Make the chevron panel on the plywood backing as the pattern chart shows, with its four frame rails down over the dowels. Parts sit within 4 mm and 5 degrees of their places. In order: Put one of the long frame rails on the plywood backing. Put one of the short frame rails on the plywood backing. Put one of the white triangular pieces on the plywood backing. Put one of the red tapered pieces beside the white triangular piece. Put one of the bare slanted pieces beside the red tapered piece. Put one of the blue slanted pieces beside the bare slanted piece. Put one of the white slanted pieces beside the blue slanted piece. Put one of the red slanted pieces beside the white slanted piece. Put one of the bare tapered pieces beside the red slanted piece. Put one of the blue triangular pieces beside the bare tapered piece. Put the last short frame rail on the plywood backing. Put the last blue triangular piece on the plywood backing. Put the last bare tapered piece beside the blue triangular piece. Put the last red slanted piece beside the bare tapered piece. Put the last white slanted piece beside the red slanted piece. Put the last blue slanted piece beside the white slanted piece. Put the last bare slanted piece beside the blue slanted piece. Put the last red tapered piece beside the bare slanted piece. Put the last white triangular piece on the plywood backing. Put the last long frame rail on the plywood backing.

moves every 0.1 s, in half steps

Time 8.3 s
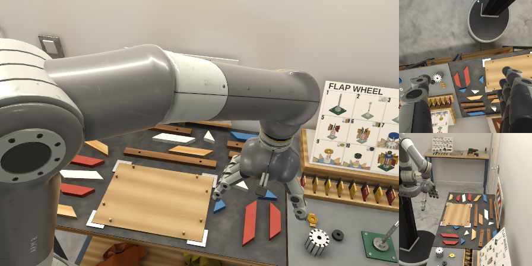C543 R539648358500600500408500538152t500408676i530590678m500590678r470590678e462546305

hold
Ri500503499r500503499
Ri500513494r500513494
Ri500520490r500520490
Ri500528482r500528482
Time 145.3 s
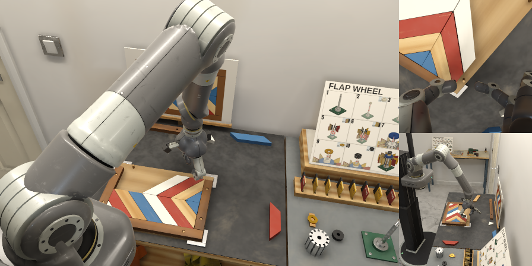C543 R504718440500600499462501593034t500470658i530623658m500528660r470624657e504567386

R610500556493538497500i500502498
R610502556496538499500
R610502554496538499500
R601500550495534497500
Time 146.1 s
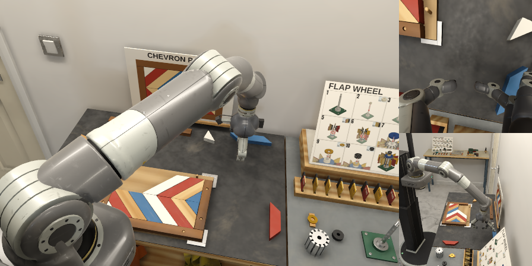C543 R545719460498600491509509599034t500470658i530623659m500528660r470624657e510597393

R553510526500512498500
R539516520500508498500
R523518513500504498500
R510516506
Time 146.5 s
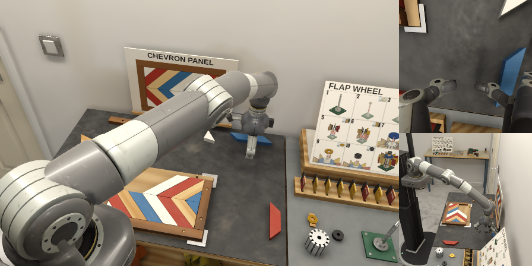C543 R555722465497599490517511598034t500470658i530623659m500528660r470624657e507614397

R504510501
hold
R500500500
hold
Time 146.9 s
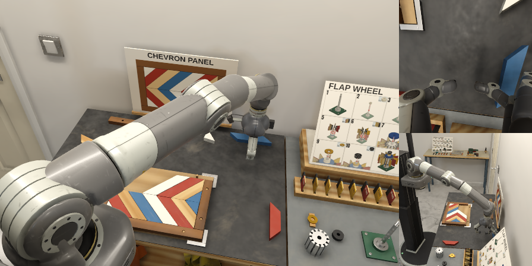C543 R556724466498599490517510598034t500470658i530623659m500528660r470624657e507616397

hold
R504510507t500497500m500502500
R507520515502498500500
R504526511500496500500
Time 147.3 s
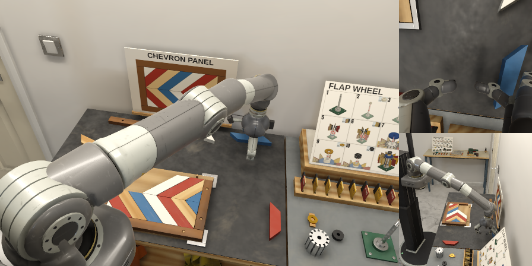C543 R556725467498600490517510598036t500470658i530623659m500529660r470624657e504623398

R503520503
R499516496e493518497
R499504488e523458495
R498500482498500500500i500502498e530434487
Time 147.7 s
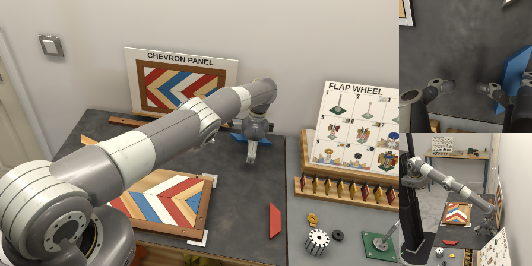C543 R556729466498599490515510598039t500468658i530623659m500530660r470624657e503628398

R496492470496500501500i500503497
R491488449490500500500i500502498
R491486439490500500500i500503497
R492494432494500501500
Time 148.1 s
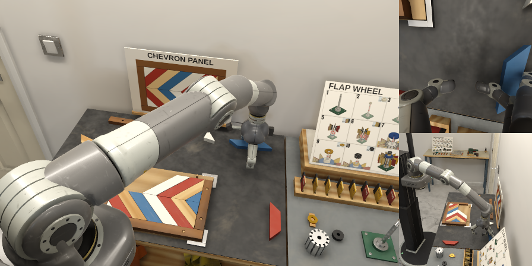C543 R555727457498599485515515598039t500467658i530623659m500530660r470624657e510610394

R490498435
R490498445498500502500
R491494459
R496484480
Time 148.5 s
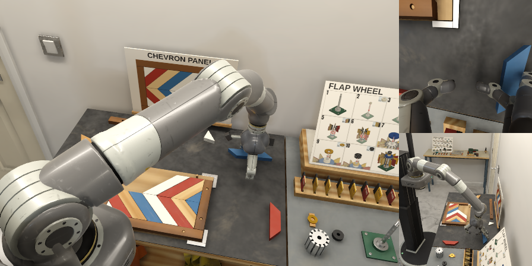C543 R553726444498599484515516598039t500467658i530623659m500530660r470625657e515598388

R503476512504500499500
R510474557514500499500
R513482591524500497500
R514498601528500496500
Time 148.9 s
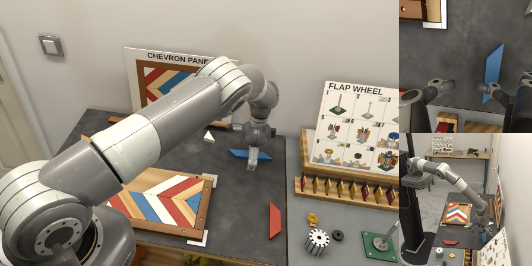C543 R555721455499600494515506599039t500467658i530623659m500530660r470624657e515597388

R513514587524500497500
R506528558516500497500
R504530528
R502522510504500499500
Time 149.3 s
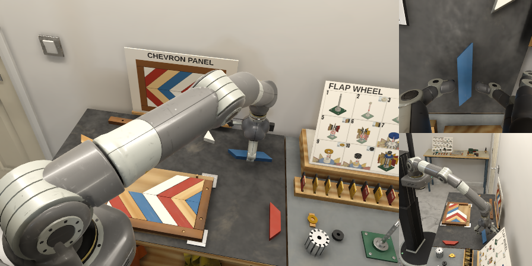C543 R557726469501600505515495599039t500467658i530623659m500530660r470624657e513607391

R501512504
hold
hold
hold
